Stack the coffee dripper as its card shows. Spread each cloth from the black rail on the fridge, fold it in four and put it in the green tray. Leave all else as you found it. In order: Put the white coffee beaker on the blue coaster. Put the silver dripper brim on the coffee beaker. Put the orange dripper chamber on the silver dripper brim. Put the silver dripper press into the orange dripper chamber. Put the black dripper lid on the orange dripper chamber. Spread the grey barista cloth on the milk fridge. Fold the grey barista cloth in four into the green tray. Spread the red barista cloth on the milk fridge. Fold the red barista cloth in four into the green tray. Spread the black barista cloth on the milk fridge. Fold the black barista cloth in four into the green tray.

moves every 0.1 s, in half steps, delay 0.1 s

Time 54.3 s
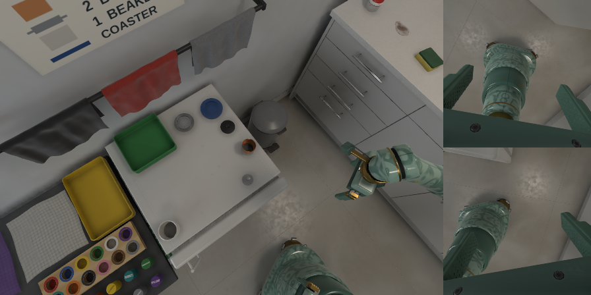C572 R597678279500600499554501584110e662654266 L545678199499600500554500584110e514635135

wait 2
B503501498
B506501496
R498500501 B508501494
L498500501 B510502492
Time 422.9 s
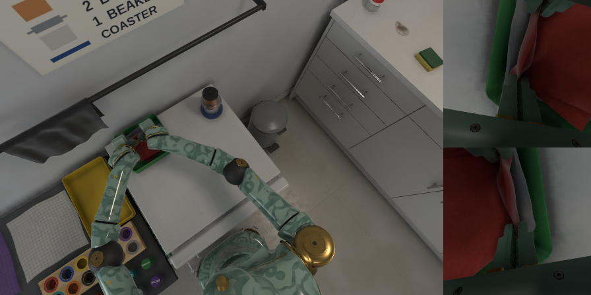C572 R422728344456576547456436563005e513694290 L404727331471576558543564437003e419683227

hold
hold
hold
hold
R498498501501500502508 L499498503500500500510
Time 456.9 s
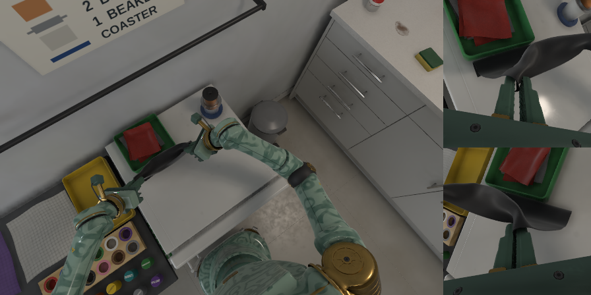C572 R471693309433575502536529589002e567687285 L433693283521575563596471502008e403668181

R513516483484514497500e509512490 L511516483493488486500
R513516483486514497500 L511516483491488486500
R511516483486514497500 L513516483491488488500
R513516483484512497500 L513516483493488488500
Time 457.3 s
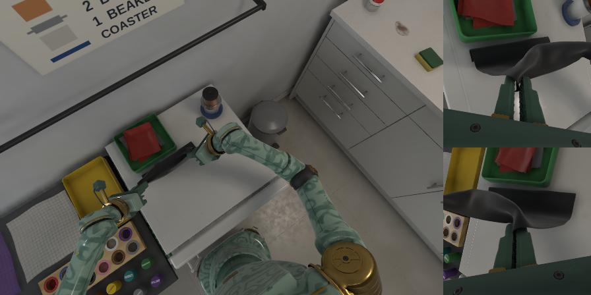C572 R473697306435576500545538581002e569690283 L436697280523576560591462514008e402669179

R513516483484512497500 L511516483493488486500
R511516483484512497500 L511516483491488486500
R511516483484512497500 L512516481491488488500
R513516483486514497500 L512516481491486488500
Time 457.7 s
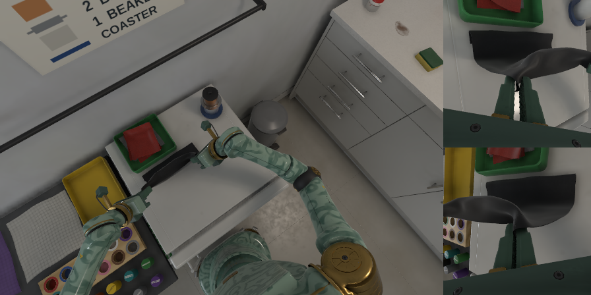C572 R476701302437577497553546571002e572691282 L438701276525577558585454525008e402671176

R513516483486514497500 L513516483491486486500
R511516483485512499500 L511516483493488486500
R511516483485512499500 L511516483493488488500
R512516481484514497500 L513516483491488488500
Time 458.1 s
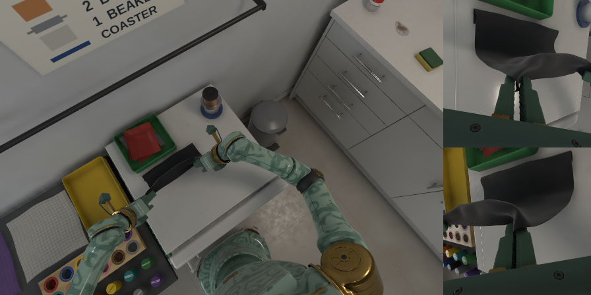C572 R478705298438578494561553559002e575693280 L441705272527578556577447536008e402673174

R514516480486512497500 L514518480491490488500
R515520477488508496500 L515520477491492488500
R518526474490504495500e517516483 L518524472492494490500
R523530468490502497500 L521530469495498493500
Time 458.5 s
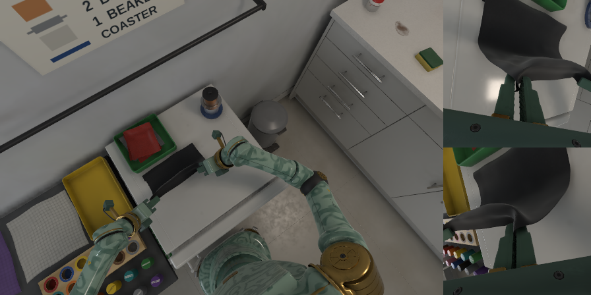C572 R482710293440579490567557548002e579695278 L444710267531579553568443546008e403675171

R525534463492498496500 L525534463496502495500
R527536463494496496500 L526536461494504496500
R527538463494496496500 L526538461492506496500
R527538463494494496500 L526538461494506496500
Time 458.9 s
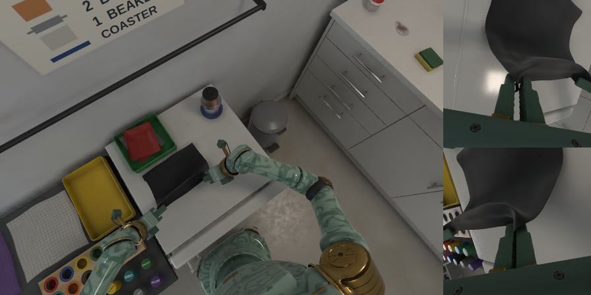C572 R487717286442580486567557547002e585698273 L449717260534580549567442547008e403678166

R526536461494494496500 L526534461494506496500
R528534460494496496500 L526534461494506496500
R530530459494496496500e526510473 L527530458494504496500
R530526459494496496500e526510473 L527526456495504498500
